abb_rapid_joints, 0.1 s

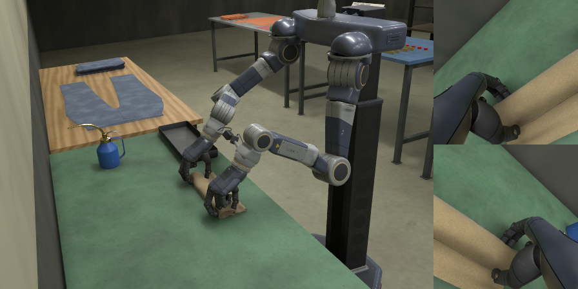R joints 1 58 -71 75 21 -79 63, 549 67 16, 0 0 -100, 100 7 0, 46, tips 15 15 124, 24 75 126, 6 75 125, -10 40 66, -22 40 59. L joints 33 24 -25 98 11 -82 0, 532 282 15, 0 0 -100, -100 -8 0, 47, tips 15 -13 125, 24 -76 125, 6 -76 126, -10 -40 66, -21 -39 60. Torso joints 582. Base. Camera 832 1256 676, -26 -87 -41, -95 32 -6
T_ROB_R: MoveAbsJ [1.2,57.5,-71.5,75.1,20.9,-79.3,63.1], vmax, fine, tool0;
T_ROB_R: g_MoveTo 45.7;
T_ROB_R: Set_thumb [15.2,14.6,124.4];
T_ROB_R: Set_index [24.0,75.3,125.6];
T_ROB_R: Set_middle [6.4,75.4,125.2];
T_ROB_R: Set_ring [-9.9,39.9,66.1];
T_ROB_R: Set_little [-21.7,39.6,59.3];
T_ROB_L: MoveAbsJ [32.5,23.7,-24.8,97.9,10.9,-82.2,0.1], vmax, fine, tool0;
T_ROB_L: g_MoveTo 47.4;
T_ROB_L: Set_thumb [15.1,-13.4,124.6];
T_ROB_L: Set_index [23.6,-75.8,125.3];
T_ROB_L: Set_middle [6.0,-75.8,125.6];
T_ROB_L: Set_ring [-9.8,-40.2,66.0];
T_ROB_L: Set_little [-21.3,-38.9,59.6];
Set_torso [581.9];
Set_base [0.0,0.0,0.0];

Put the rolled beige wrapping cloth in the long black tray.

T_ROB_R: MoveAbsJ [1.2,57.5,-71.5,75.0,20.7,-79.2,63.2], vmax, fine, tool0;
T_ROB_R: g_MoveTo 36.9;
T_ROB_R: Set_thumb [15.3,19.1,124.4];
T_ROB_R: Set_index [24.0,69.2,125.6];
T_ROB_R: Set_middle [6.4,70.5,125.2];
T_ROB_R: Set_ring [-10.0,39.8,66.1];
T_ROB_R: Set_little [-21.5,39.6,59.4];
T_ROB_L: MoveAbsJ [32.6,23.6,-24.8,97.8,10.8,-81.8,0.1], vmax, fine, tool0;
T_ROB_L: g_MoveTo 38.7;
T_ROB_L: Set_thumb [15.1,-17.9,124.6];
T_ROB_L: Set_index [23.6,-70.8,125.3];
T_ROB_L: Set_middle [6.0,-70.4,125.6];
T_ROB_L: Set_ring [-9.9,-40.4,66.1];
T_ROB_L: Set_little [-20.7,-38.6,59.6];
